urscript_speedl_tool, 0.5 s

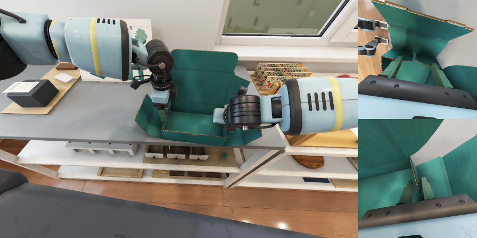R 180 417 321, 8 85 52, 99 0 -15, 23. L -50 374 339, 2 100 0, 13 0 99, 76. Base. Head 9 52. Camera 452, 0 78 62, 100 0 0

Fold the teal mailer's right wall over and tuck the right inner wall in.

speedl(in_tool([0.000, -0.001, -0.066, -0.01, 0.04, -0.01]), a=5) # right
rq_move(199) # right
speedl(in_tool([0.000, 0.000, 0.000, 0.00, 0.00, 0.00]), a=5) # left
rq_move(79) # left
set_base([0.000, 0.000, 0.000])
set_head([0.00, 0.00])
